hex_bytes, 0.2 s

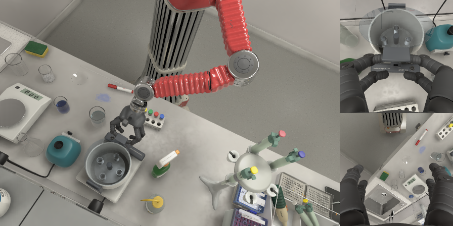R -220 619 811, 0 100 0, 36 0 -93, 126, tips 18 -74 147, 18 74 147, -18 74 147, -18 -74 147. L -29 901 311, -29 82 -50, -87 0 49, 31, tips 18 24 130, 18 -24 130, -18 -22 130, -18 22 129. Camera 1100, 15 89 43, 99 -17 0

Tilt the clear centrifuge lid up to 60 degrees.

8008008008008008000008008008008008008008008008008008008009C37F670D800800800C1E8008008008007FE80F800800800800800800
